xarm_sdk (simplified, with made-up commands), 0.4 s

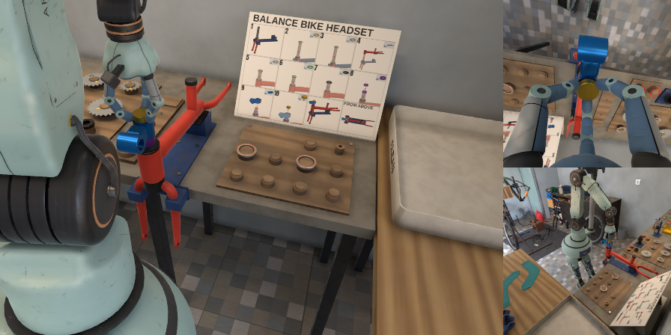R 274 122 214, 1 0 -100, 21 98 0, 28, tips 0 -21 146, 20 12 146, -19 11 146. Base. Camera -195 -296 598, 70 28 -66, 40 -92 4
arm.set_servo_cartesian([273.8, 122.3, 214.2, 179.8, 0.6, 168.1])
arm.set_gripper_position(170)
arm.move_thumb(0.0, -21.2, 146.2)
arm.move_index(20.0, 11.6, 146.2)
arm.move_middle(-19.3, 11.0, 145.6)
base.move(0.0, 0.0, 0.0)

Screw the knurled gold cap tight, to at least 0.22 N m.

arm.set_servo_cartesian([273.6, 122.2, 214.3, 179.9, 0.3, 129.4])
arm.set_gripper_position(81)
arm.move_thumb(0.0, -8.3, 140.3)
arm.move_index(2.9, 1.8, 137.8)
arm.move_middle(-4.1, 1.8, 137.8)
